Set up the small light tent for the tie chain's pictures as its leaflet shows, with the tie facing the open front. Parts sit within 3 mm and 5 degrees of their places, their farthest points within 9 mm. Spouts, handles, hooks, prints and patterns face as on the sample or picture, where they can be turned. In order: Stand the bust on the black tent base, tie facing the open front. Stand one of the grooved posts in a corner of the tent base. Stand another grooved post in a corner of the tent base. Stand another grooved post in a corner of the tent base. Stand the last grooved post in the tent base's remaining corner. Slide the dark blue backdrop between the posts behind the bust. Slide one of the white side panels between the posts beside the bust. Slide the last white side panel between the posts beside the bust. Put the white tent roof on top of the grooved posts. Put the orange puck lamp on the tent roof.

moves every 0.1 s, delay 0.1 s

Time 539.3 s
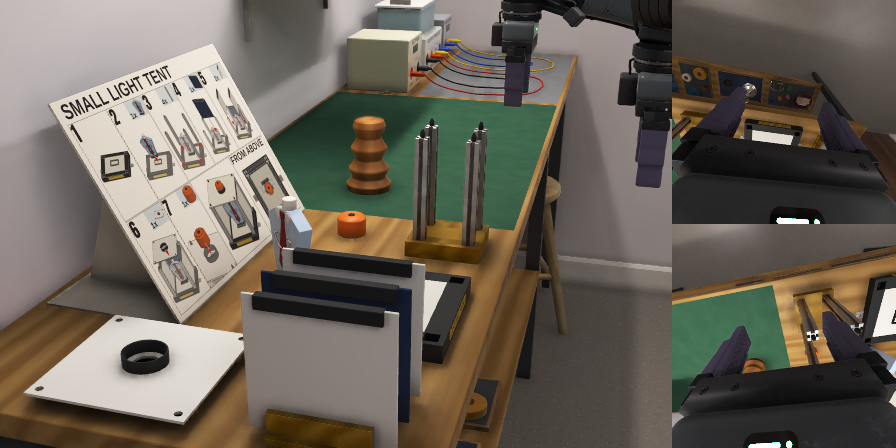C522 R576586622500600500470500405094e657559650 L599587522500600500470500405094e628490461

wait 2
Re497499506
hold
Re494498508
hold
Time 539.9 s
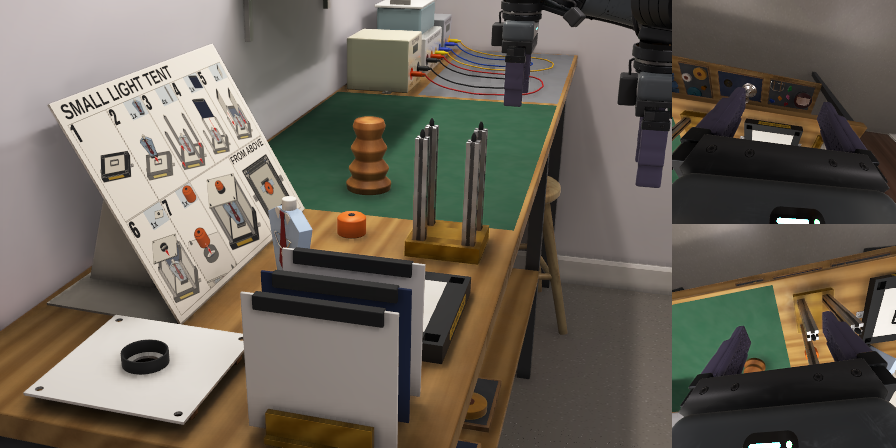C522 R576586623500600500470500405094e656558651 L599587522500600500470500405094e628490461

hold
hold
hold
B504503500
B515508500
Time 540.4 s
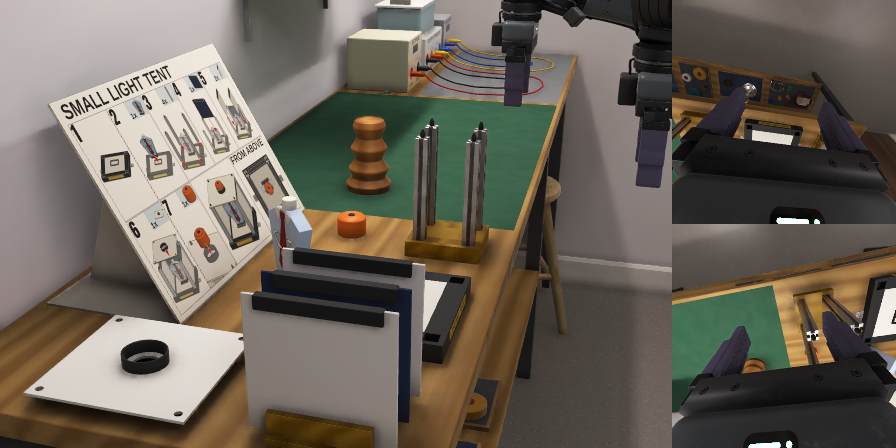C522 R576586622500600500470500405094e655558653 L599587522500600500470500405094e628490461

B528516500
B539522500
B546527500
B550529500
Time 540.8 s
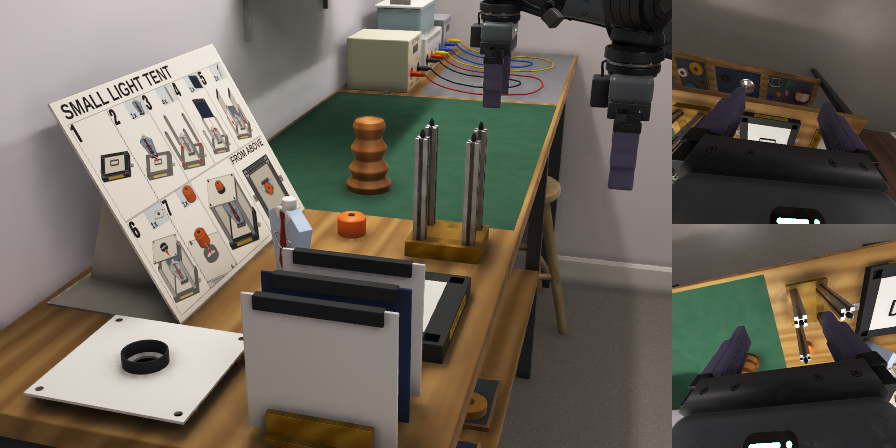C522 R561586619500600500470500405094e637558649 L584587519500600500470500405094e610490457

B550529500
B546527500
B539523500
B528517500
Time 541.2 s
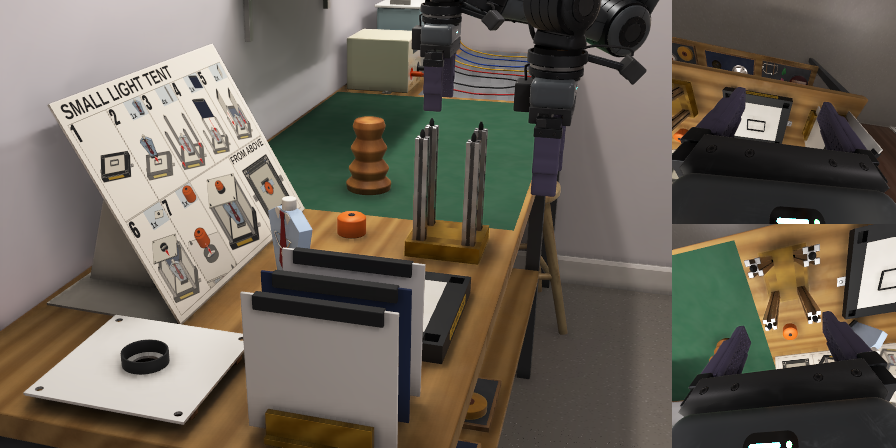C522 R537586614500600500470500405094e614558643 L560586513500600500470500405094e587490452

B516509500
hold
hold
hold
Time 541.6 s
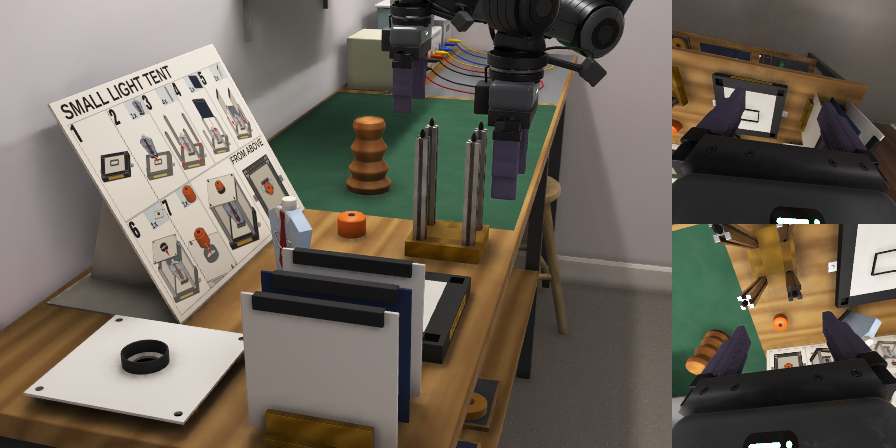C522 R529586612500600500470500405094e609558642 L553586511500600500470500405094e582490451

hold
hold
hold
R505500506 L494501505500505500500
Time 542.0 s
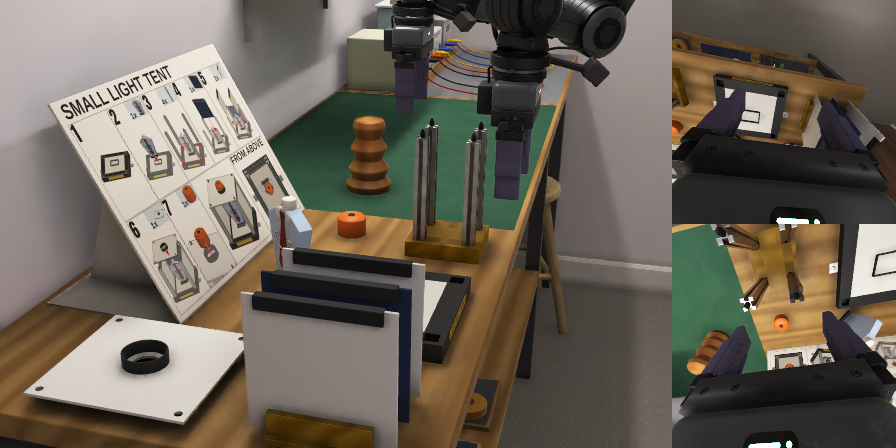C522 R530586612500600500470500405094e610558642 L553587512500600500470500405094e583490451

R510500513500500502500 L488503511500511500500
R517500524501500504500e524512515 L481506518500519500500
R523500532502500505500e531514520 L475508522500527500500e478537518
R525500535502500506500e534513526 L472509525500533500500e472527522
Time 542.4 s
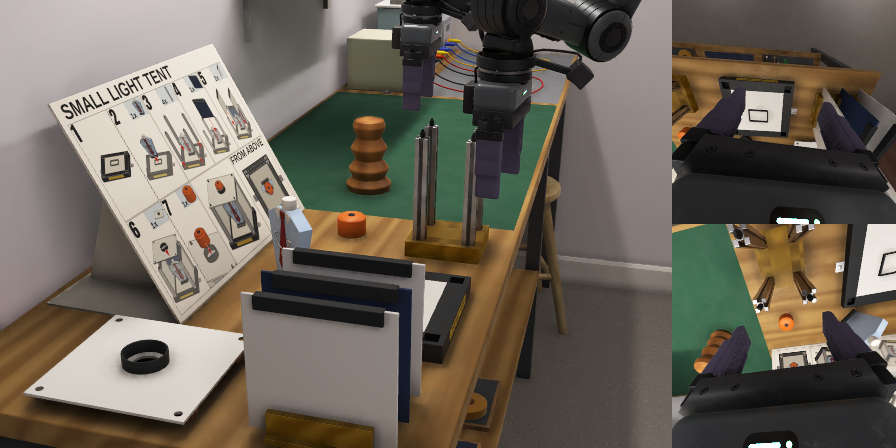C522 R536586619496600501470500405094e619563649 L547588517500600500450500413094e577504456

R525500535502500506500 L472508524500536500500e470516522
R525500535502500507500 L474508523500538500500e471510522
R525500535502500508500 L475507521500539501500e473504521
R524500535502500508500 L476507521500540501500e473498521
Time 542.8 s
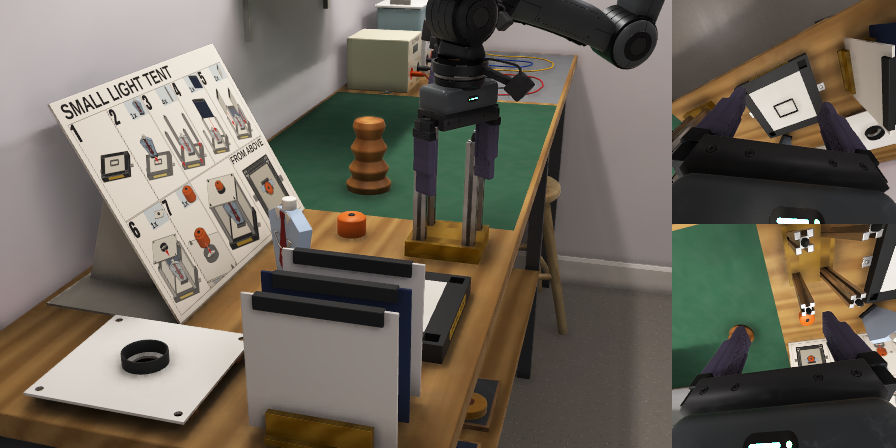C522 R547586635486599504470499405094e636567661 L535592528501600500412501453094e564509465

R524500534502500507500 L477507521500540500500e472493522
R524499534502500507500 L477507520500541500500e472488522
R525499534502500507500 L477507520500542501460e473485523
R525500535502500507500 L477507519500542501460e475484523
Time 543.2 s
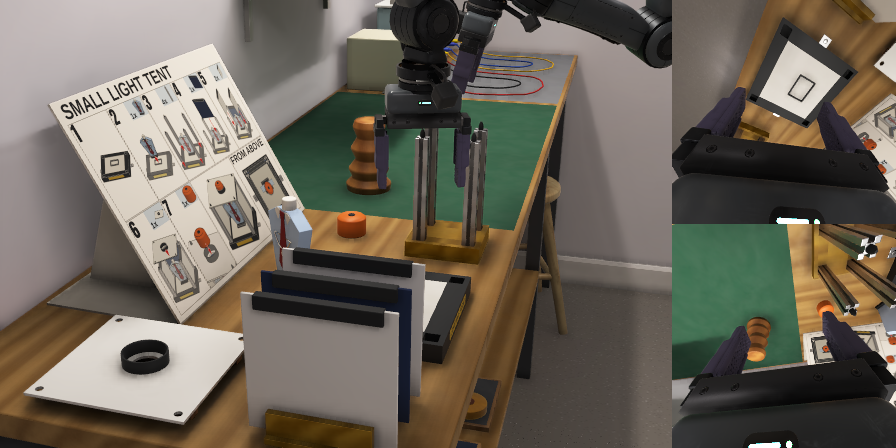C522 R558585650474596507470499405094e655567667 L525595537500600500401500513094e552504475

R524500535502500507500 L478506519500541500460e479493524
R522500531502501505500 L478506519500541500460e483499523
R519500525501501504500 L479507519500542500469e484501524
R513500518 L477507519500542500500e485500524
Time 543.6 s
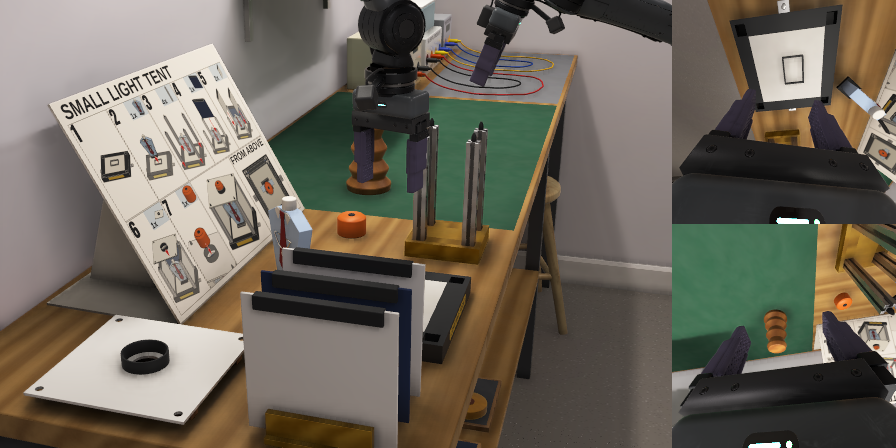C522 R568585664466593509470498405094e672565662 L515598546500600500428500569055e544502486

R508500510501500501500 L478507519500542500500
R503500506 L477506520501542501500
R501501502 L478507520500541500500
L477507520500541500500
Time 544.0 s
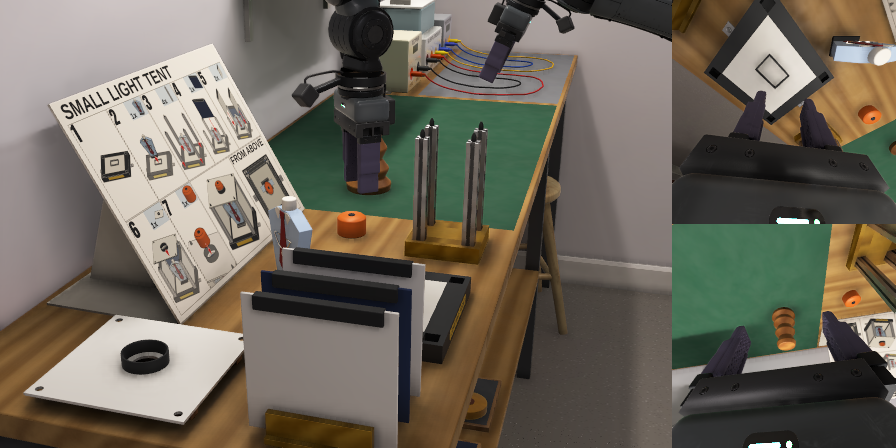C522 R572585668464593510470498405094e675565659 L507601553500600500475500597046e539502495

L476507522500541501500
R500500500 L476507521500540501500
L475507522500538500500
L473508523500537500500e492496542
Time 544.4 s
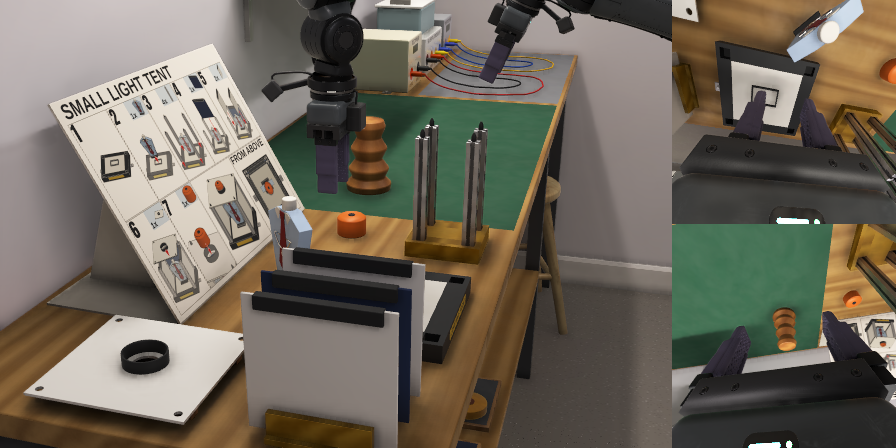C522 R572585668464593510470499405094e675565659 L497604562500600500536500593046e534502509

L473509523500535500500
L475508522501530500500
L479508519500524500500
L484507513500516501500
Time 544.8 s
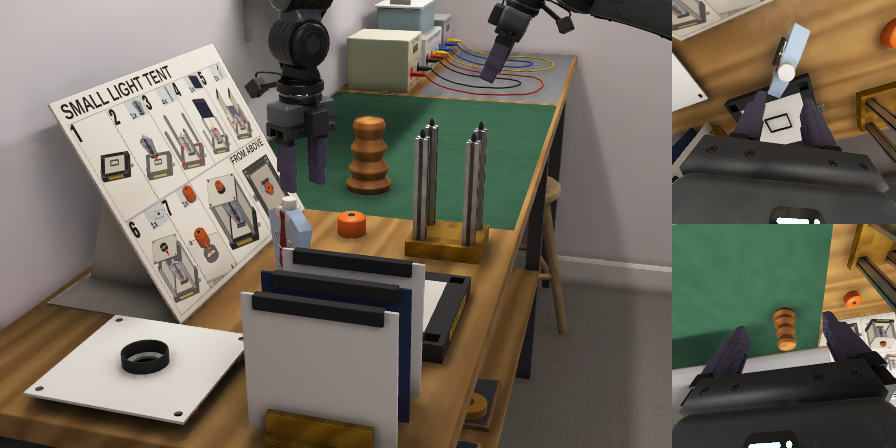C522 R572585668464593510470499405094e675565659 L484608574501600500580499560046e532503534

L490505509500509501500
L496503502500504500500
hold
hold
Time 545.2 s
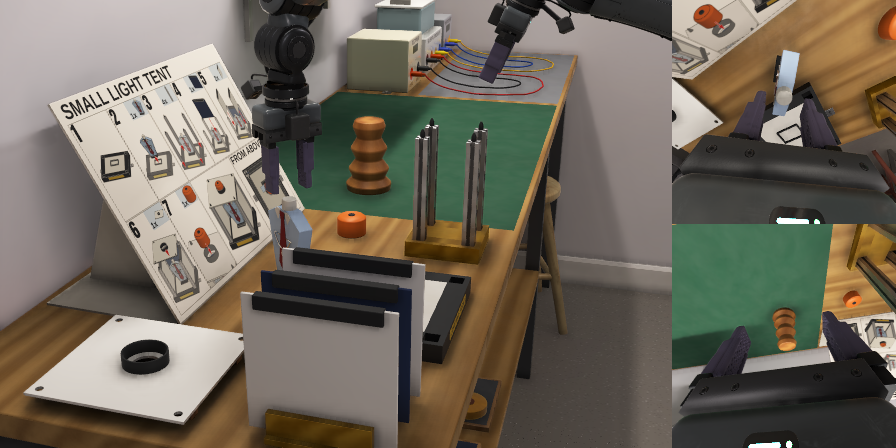C522 R572585668464593510470499405094e675565659 L480610577501600500587500550046e533504539

hold
hold
hold
L500505501
L500512501
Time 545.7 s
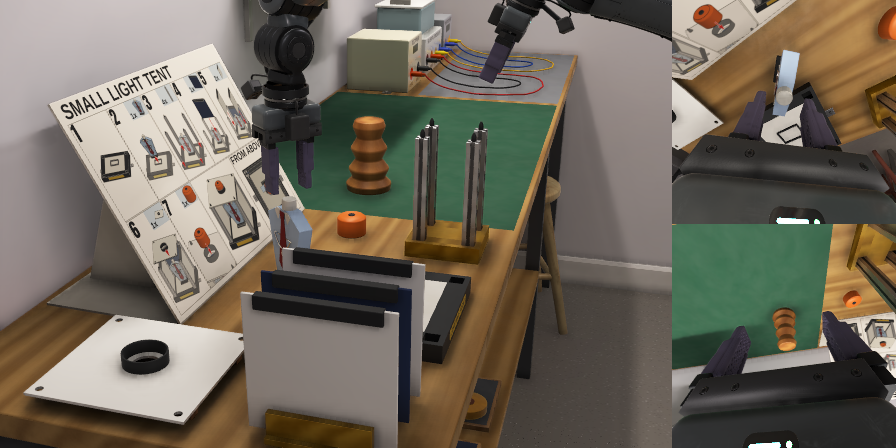C522 R572585668464593510470499405094e675565659 L480610577500600500587500550046e533504539

L501517501
L500518499500500501460
L500513500500500501460
L500508500500500500460
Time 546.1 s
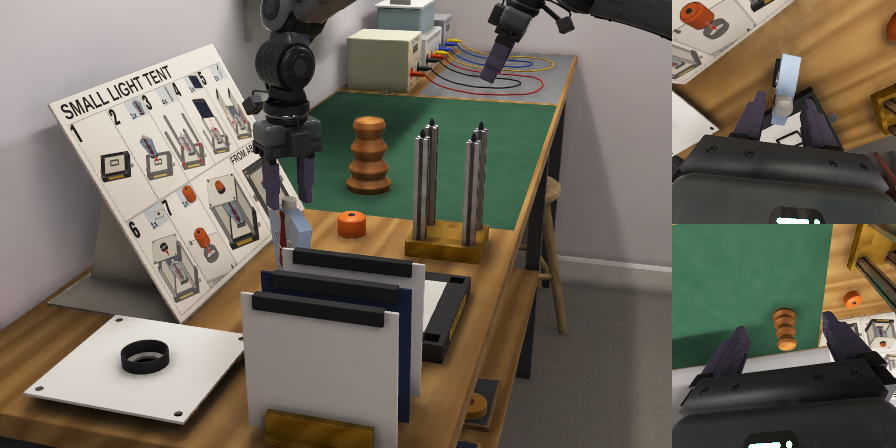C522 R572585668464593510470499405094e675565659 L480617577500600500587500550046e535509543

L499503500
L500501500500500500460
hold
hold
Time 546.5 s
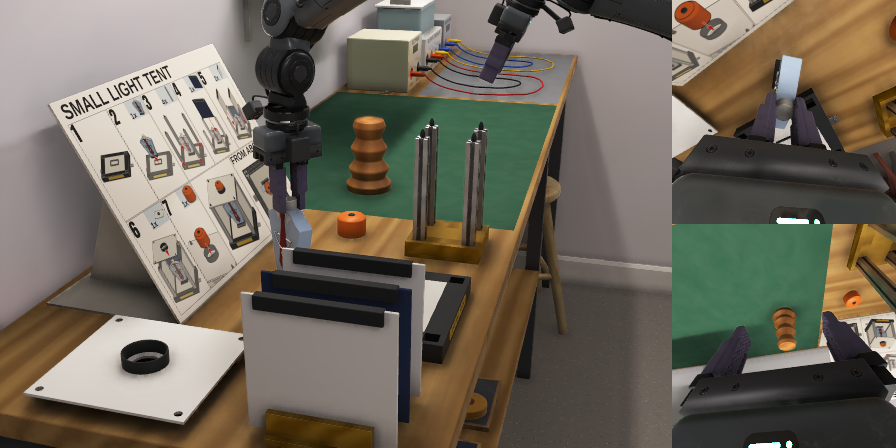C522 R572585668464593510470499405094e675565659 L480618577500600500587500550022e536510544

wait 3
L500492500
L500483500
L499475500
L500472499500497500500
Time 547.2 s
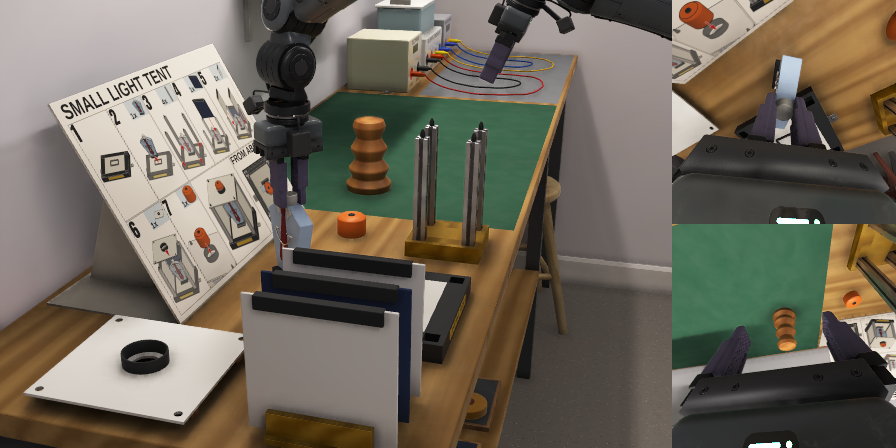C522 R572585668464593510470499405094e675565659 L481615577500600500587500550022e534508542

L503474497500490500500
L506480495500482500500
L512488490500474499500
L517494485500468499500
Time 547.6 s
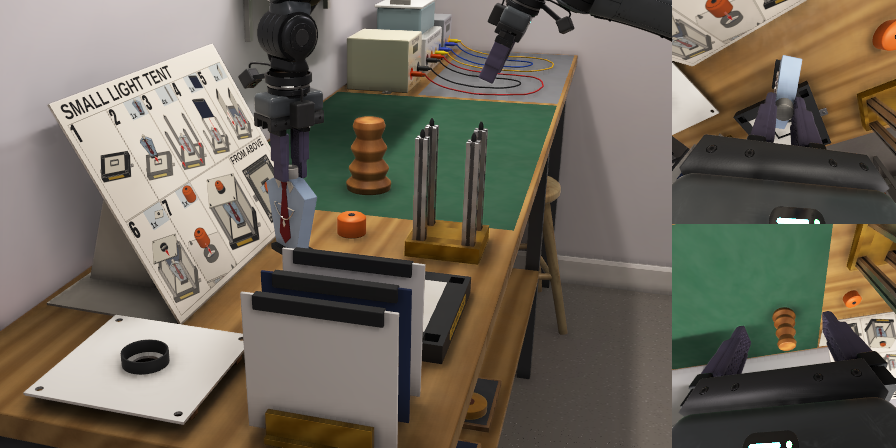C522 R571585668464593510470498405094e675565659 L482604576499600500578500562022e532501533

L518499483500465500500
L518502484501464500500
L517503485501464500500
L516503485500463500500
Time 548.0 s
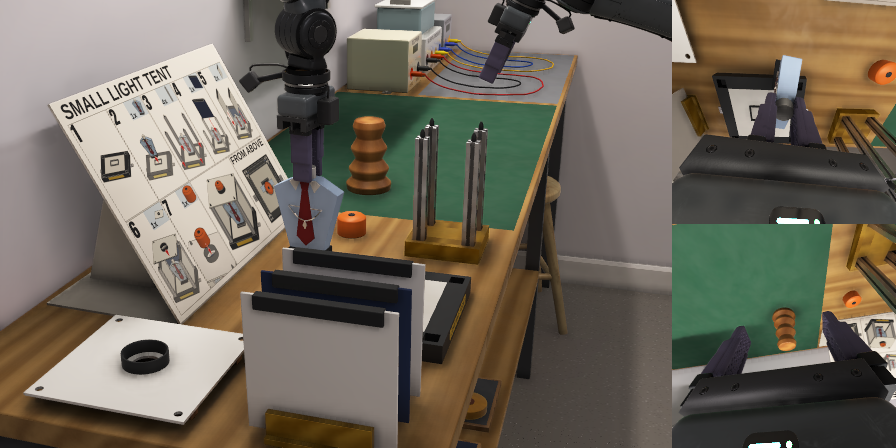C522 R572585668464593510470498405094e675565659 L490603568500600501531500595022e533503515

L516503486500463499500
L516503485500463499500
L516502485500463500500
L516502485500463500500
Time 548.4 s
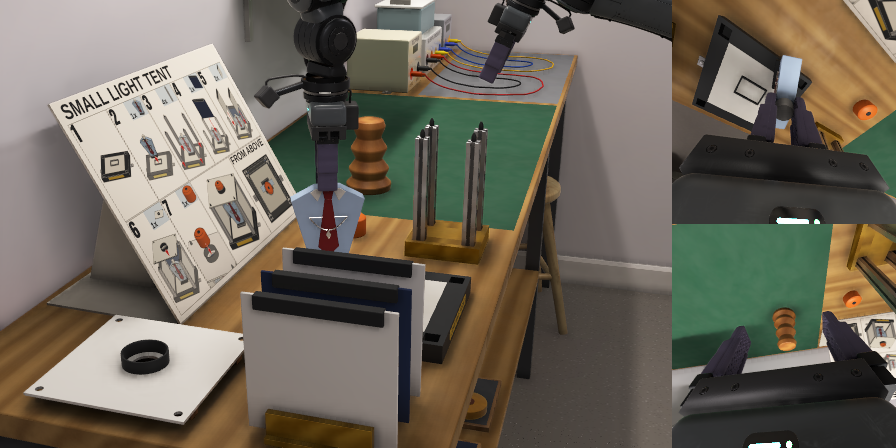C522 R572585668464593510470498405094e675565659 L496605562500600500483500598022e536506508

L516503485501463500500
L516503485501464500500
L518503484500465499500
L519503484500466499500
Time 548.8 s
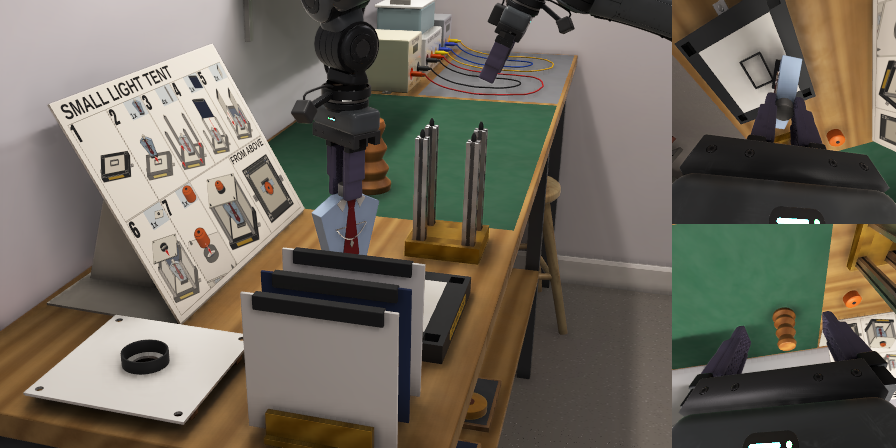C522 R572585668464593510470498405094e675565659 L503606556499600501433499574022e540510498

L518503484500470500500
L516504485500476500500
L511504490500484500500
L507503494500491499500
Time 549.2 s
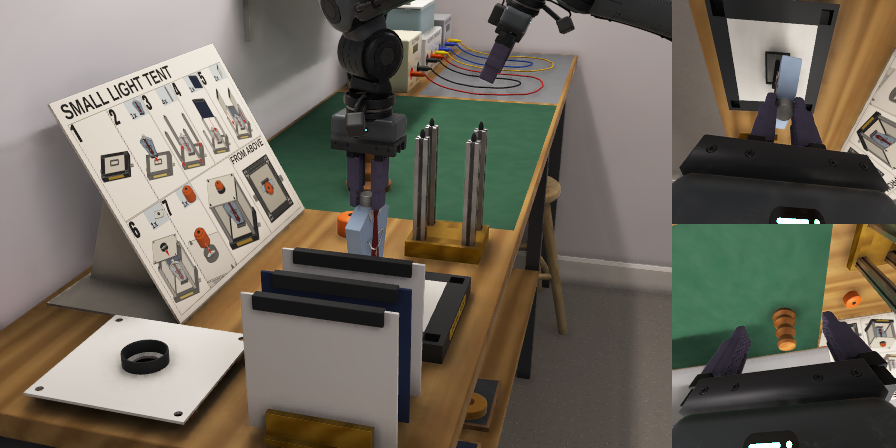C522 R572585668464593510470498405094e675565659 L512608548499600500406499535022e546512488

hold
L501501499500499500500
L500500500
hold
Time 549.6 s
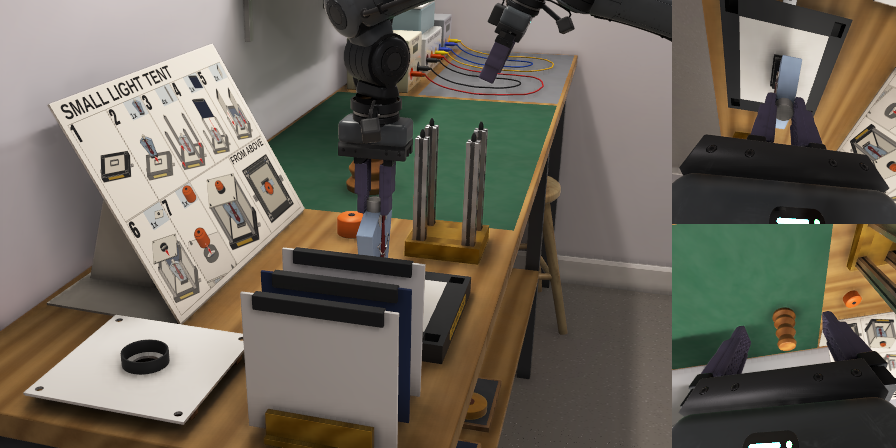C522 R572585668464593510470499405094e675565659 L513608547499600500405499530022e547513488

hold
L500502499
L500504499
L500505499
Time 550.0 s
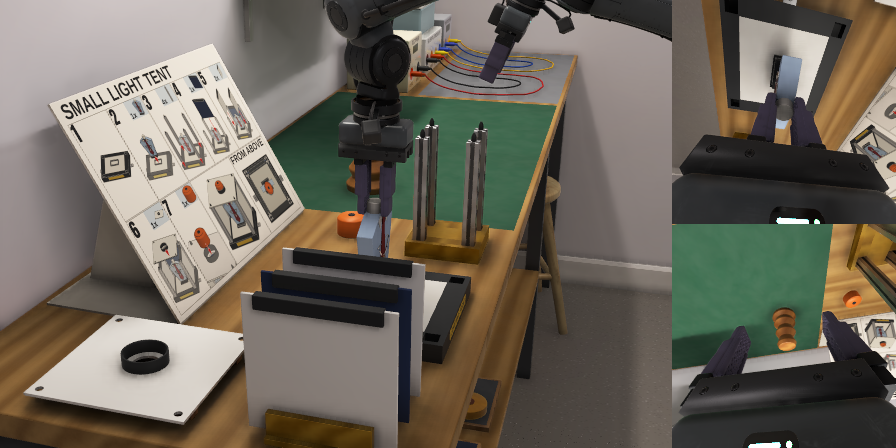C522 R572585668464593510470499405094e675565659 L513609547499600500405499530022e547513488

L500505500
L500505500
L500505500
hold
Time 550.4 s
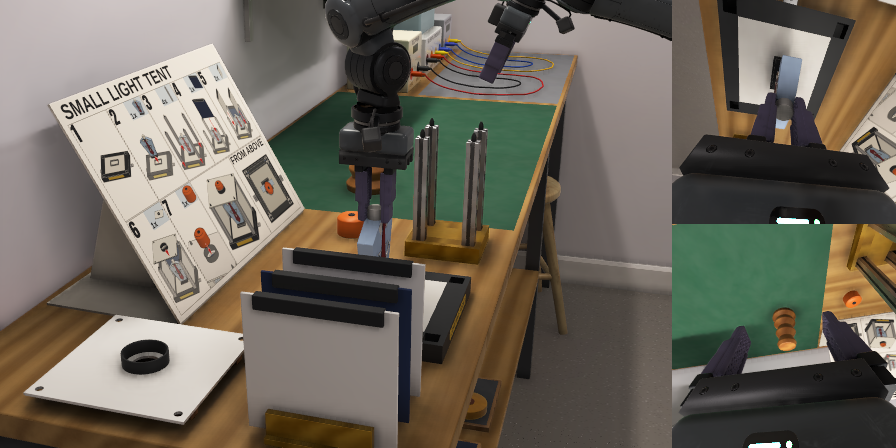C522 R572585668464593510470499405094e675565659 L513611547499600500405499530022e547514488

hold
hold
L500502499500500500523
hold
hold
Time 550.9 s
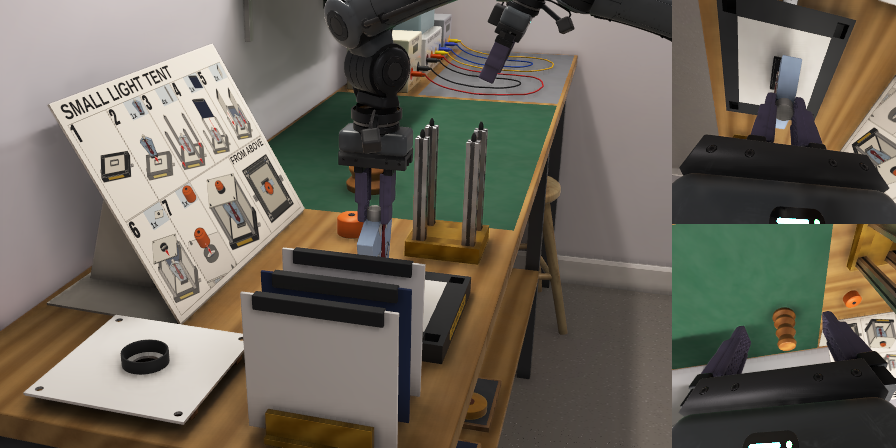C522 R572585668464593510470499405094e675565659 L513612547500600500405500530022e547514488

hold
hold
hold
L500495501
